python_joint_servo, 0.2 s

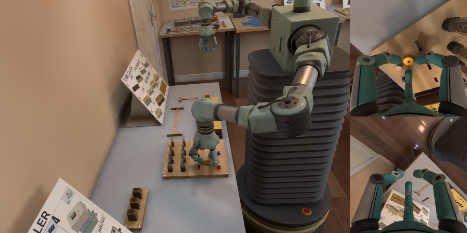R joints 95 75 -86 116 -126 121 80, 394 -404 200, 0 0 -100, -17 99 0, 25, tips 0 -20 146, 18 10 146, -18 10 147. L joints 69 66 -84 105 -131 95 11, 438 385 30, 0 0 -100, 100 -1 0, 33, tips 0 24 133, 22 -13 133, -21 -12 133. Torso joints 361. Base. Camera 441 1134 732, 11 -83 -54, -99 -6 -11
right.servo_j([1.657, 1.307, -1.494, 2.018, -2.207, 2.111, 1.394])
right.gripper.move(0.025)
right.move_thumb(0.000, -0.020, 0.146)
right.move_index(0.018, 0.010, 0.146)
right.move_middle(-0.018, 0.010, 0.147)
left.servo_j([1.205, 1.146, -1.466, 1.833, -2.282, 1.663, 0.191])
left.gripper.move(0.033)
left.move_thumb(0.000, 0.024, 0.133)
left.move_index(0.022, -0.013, 0.133)
left.move_middle(-0.021, -0.012, 0.133)
torso.move(0.361)
base.move(0.000, 0.000, 0.000)

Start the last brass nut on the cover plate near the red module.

right.move_index(0.017, 0.010, 0.147)
right.move_middle(-0.017, 0.010, 0.147)
left.servo_j([1.176, 1.136, -1.467, 1.818, -2.289, 1.630, 0.204])
left.move_index(0.022, -0.013, 0.132)
